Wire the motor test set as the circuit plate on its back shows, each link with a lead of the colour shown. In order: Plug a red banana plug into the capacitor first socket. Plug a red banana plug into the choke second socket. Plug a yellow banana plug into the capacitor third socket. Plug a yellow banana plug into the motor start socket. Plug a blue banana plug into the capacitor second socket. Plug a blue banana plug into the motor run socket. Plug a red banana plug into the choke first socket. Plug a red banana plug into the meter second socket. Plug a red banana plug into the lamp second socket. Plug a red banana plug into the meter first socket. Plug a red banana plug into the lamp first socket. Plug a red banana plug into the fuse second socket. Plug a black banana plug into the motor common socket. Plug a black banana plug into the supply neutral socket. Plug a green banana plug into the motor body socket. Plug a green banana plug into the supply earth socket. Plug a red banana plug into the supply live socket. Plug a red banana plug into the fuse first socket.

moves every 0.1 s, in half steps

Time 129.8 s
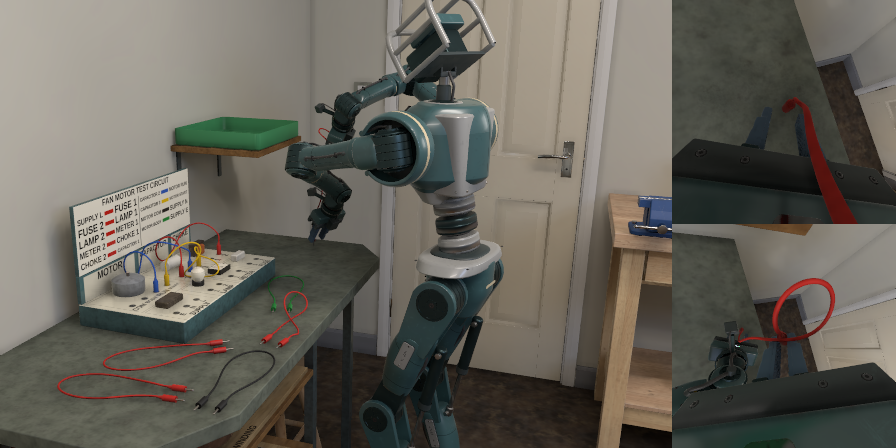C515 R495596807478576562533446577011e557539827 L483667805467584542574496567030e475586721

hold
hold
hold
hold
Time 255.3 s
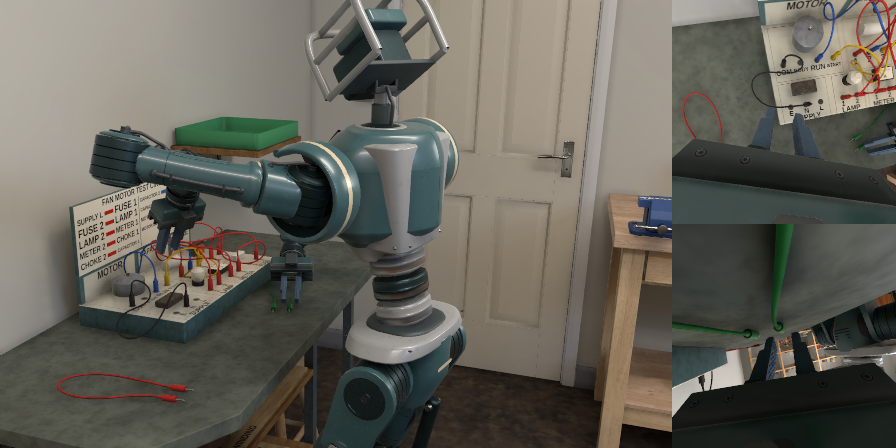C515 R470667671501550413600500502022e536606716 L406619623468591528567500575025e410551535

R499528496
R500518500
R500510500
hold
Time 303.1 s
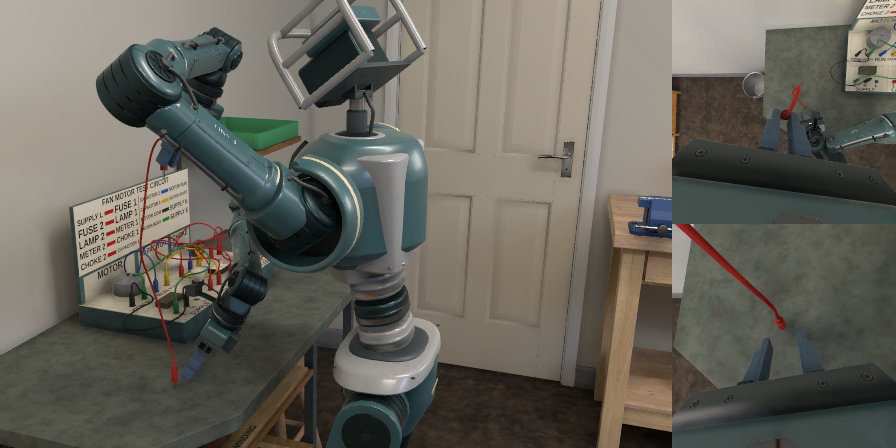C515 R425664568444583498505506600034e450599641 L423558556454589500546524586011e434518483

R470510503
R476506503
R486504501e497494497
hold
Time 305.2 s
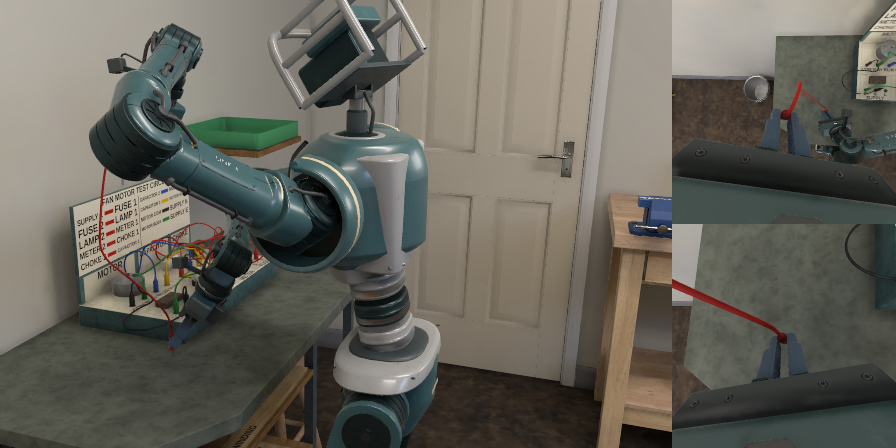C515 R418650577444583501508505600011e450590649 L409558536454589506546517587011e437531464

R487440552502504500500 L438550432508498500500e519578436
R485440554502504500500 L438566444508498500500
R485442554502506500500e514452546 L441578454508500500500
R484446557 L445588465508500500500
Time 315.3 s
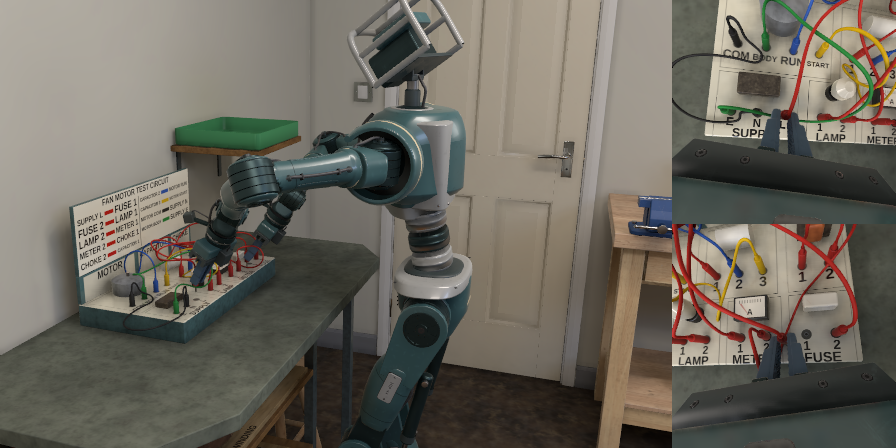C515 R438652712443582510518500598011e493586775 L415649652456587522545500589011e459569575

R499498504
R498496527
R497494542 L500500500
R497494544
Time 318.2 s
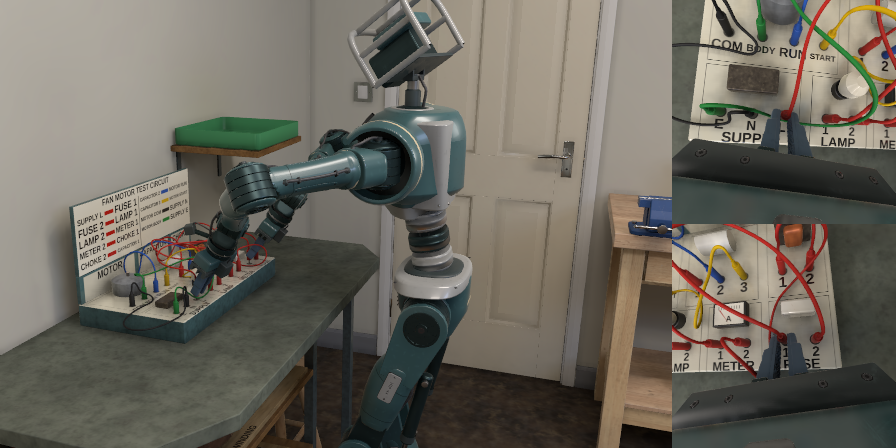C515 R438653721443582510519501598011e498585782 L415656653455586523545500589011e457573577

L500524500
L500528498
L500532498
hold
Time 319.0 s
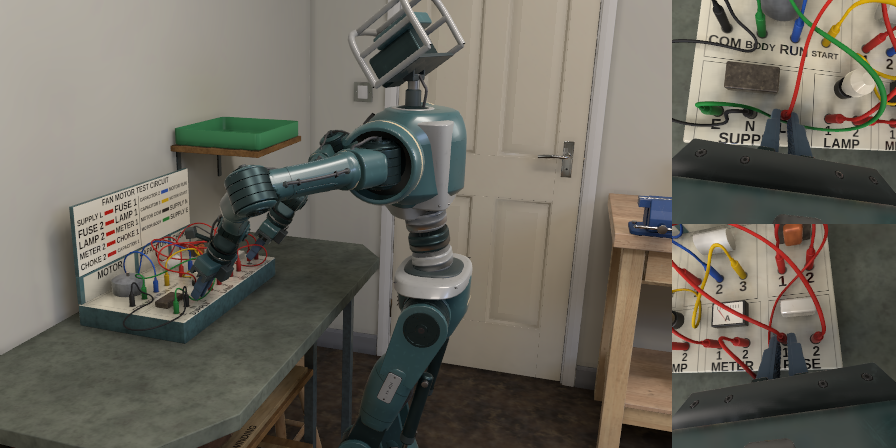C515 R438655721443581511519501598011e498586781 L415658653455586523545500589011e457574578

R500524500 L500496500e498490500
R500528500
R500532500
R500526500
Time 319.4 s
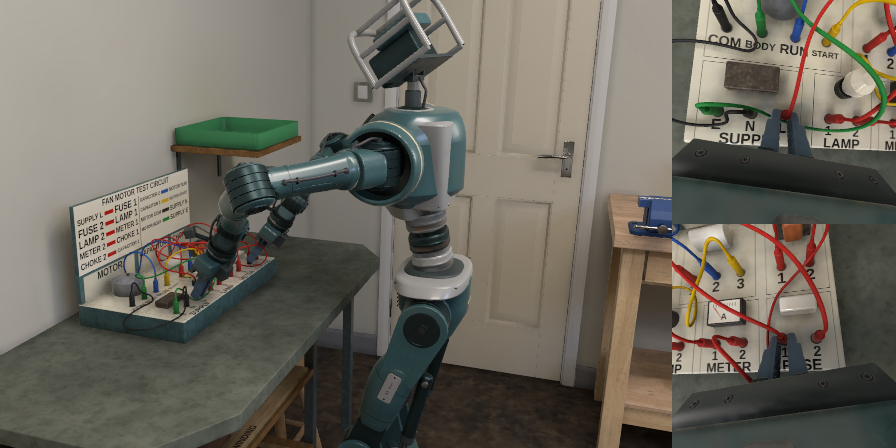C515 R438656721442581511519501598011e498588781 L415658653455587523545500589011e457573578

hold
hold
R500516500
R500508500
R500502500
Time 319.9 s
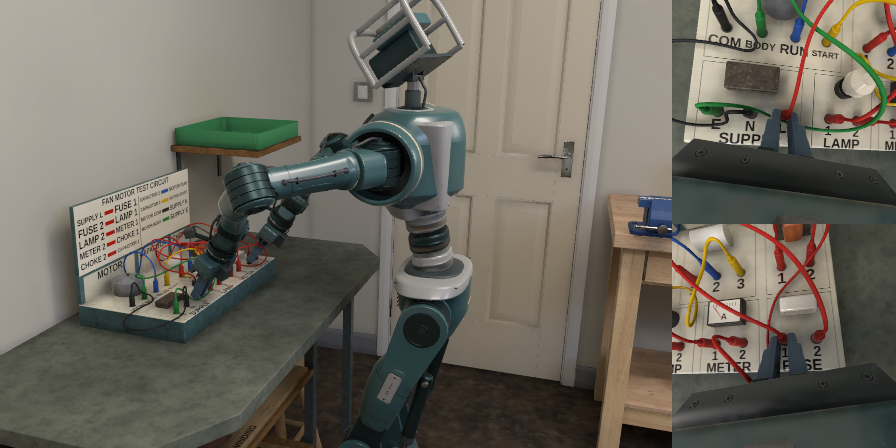C515 R438656721442581511519501598011e498588781 L415658653456587523545500589011e457573578

R500496498
hold
hold
R500496498500498500515 L500496498500500500515
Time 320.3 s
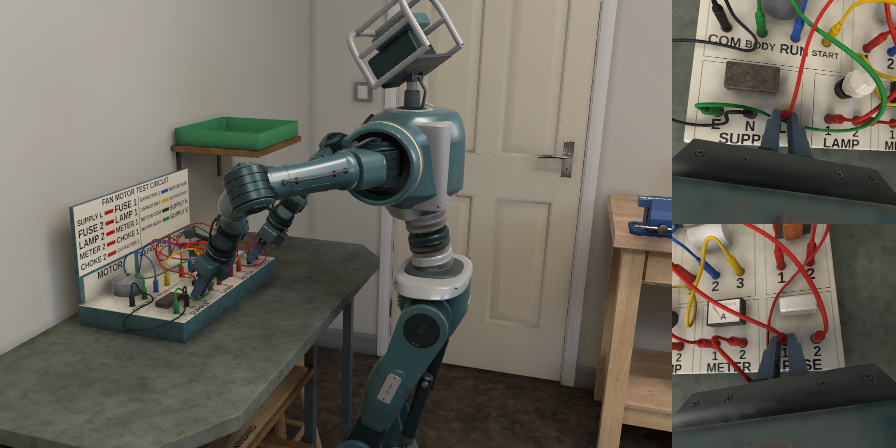C515 R438656721443582510519501598011e498588781 L415658653456587523545500589011e457573578

hold
hold
hold
hold
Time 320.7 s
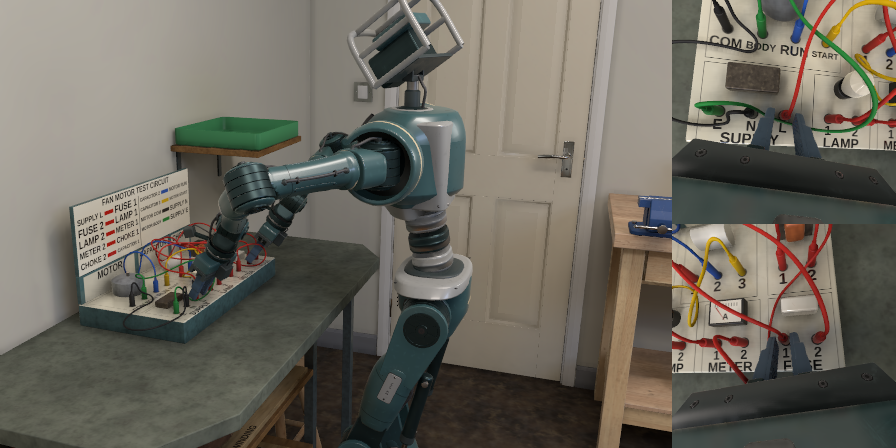C515 R438656721443581510518501598022e498587781 L415657653456587523545500589026e457573578

hold
R500500502 L502500500
R504494501e498488500 L504492499
R508484500 L507482496
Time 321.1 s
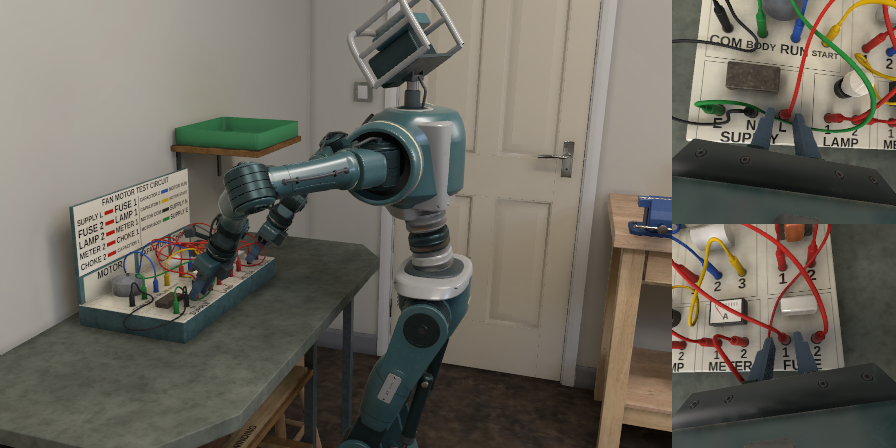C515 R439655721443582510518501598026e498586782 L415657653456587523545500589026e457572577

R518468498 L515462493
R528454496 L522446487
R533436499500502498500 L527432482
R537428502499500496500 L529426473498500498500
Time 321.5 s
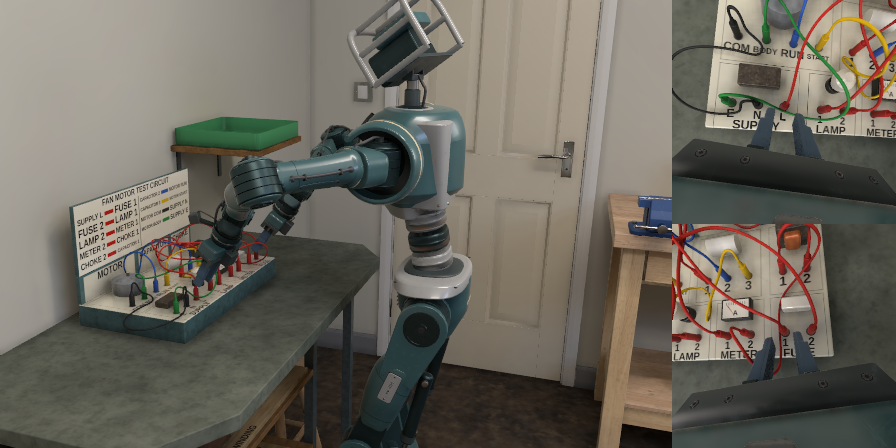C515 R444646721443582510519501598026e499582784 L419646651456587523545500589026e462568572

R543422507500500492500e514450526 L531420464497500497500
R548418512500500490500e518446527 L533414456497498497500
R552414515499500488500e523442528 L536412449499498494500
R560418520499500486500 L541418444498498492500
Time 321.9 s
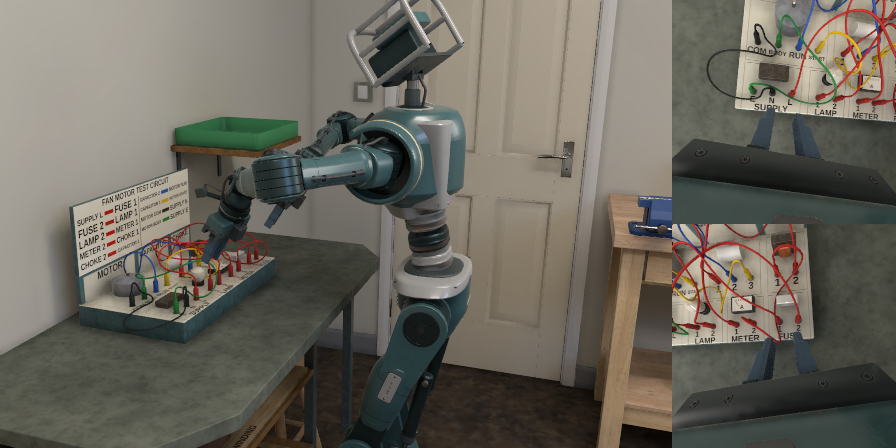C515 R454629723448585509518500598026e503571790 L426629642458588521544500590026e474564561

R562426521497498484500 L542426441496498493500
R560436522497498484500 L543438443497498495500
R547456518499500488500 L533456456497500495500
R529476512500500492500 L520476471
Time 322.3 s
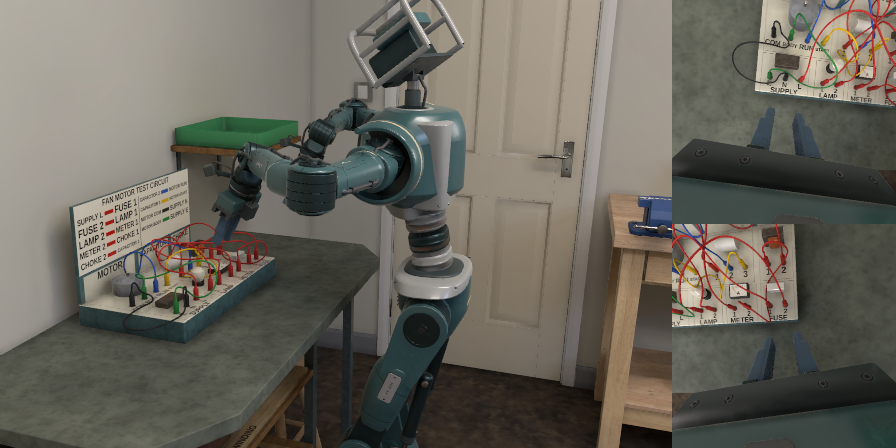C515 R466615727457590508517500599026e510563795 L435615631461590519544500590026e488567552

R511490506499500496500 L507490486
R502496502
hold
hold
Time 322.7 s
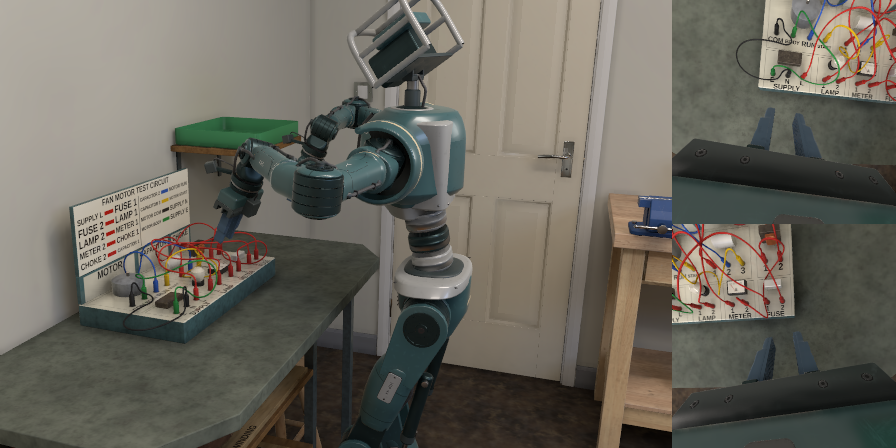C515 R467614728458591507517500599026e512562796 L436614629462591519544500590026e490568551

hold
hold
hold
hold
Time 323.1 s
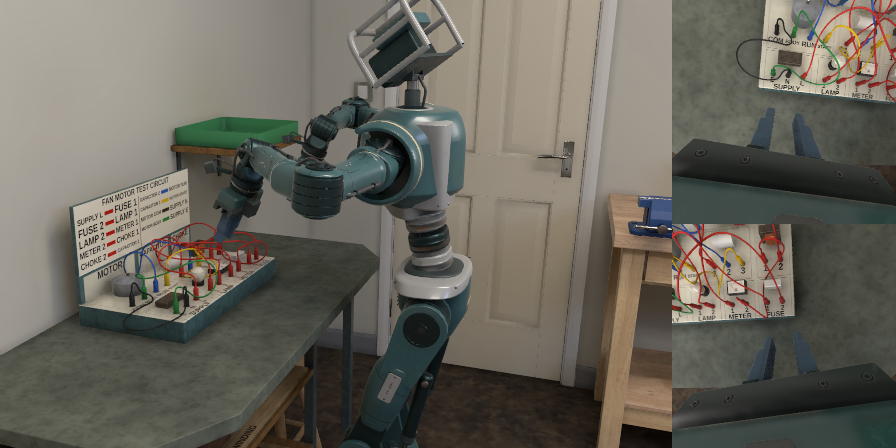C515 R467614728458591507517500599026e512562796 L436614629462591519544500590026e490568551

hold
hold
hold
hold
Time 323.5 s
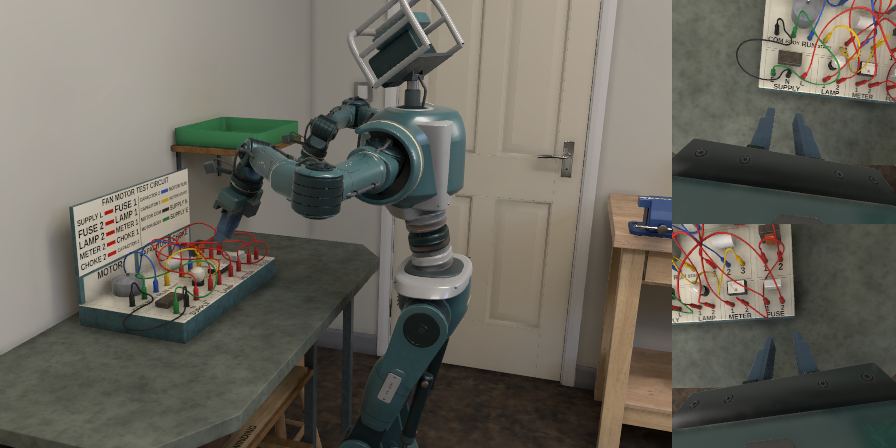C515 R467614728458591507517500599026e512562796 L436614629462591519544500590026e490568551

done
